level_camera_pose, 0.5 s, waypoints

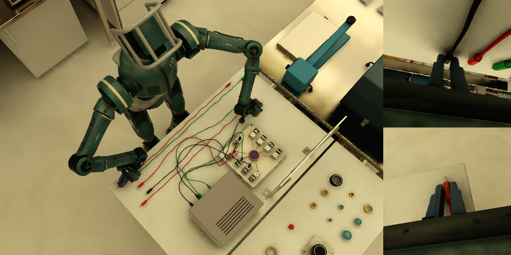R -369 1763 387, -52 67 -53, -71 0 71, 12. L 363 1763 831, 58 68 46, -63 2 77, 12. Base. Camera 1783, -1 93 37, 100 1 0
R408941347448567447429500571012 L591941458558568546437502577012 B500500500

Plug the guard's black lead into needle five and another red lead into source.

R425917348467567434411500545000 L586918438540587529427510568000
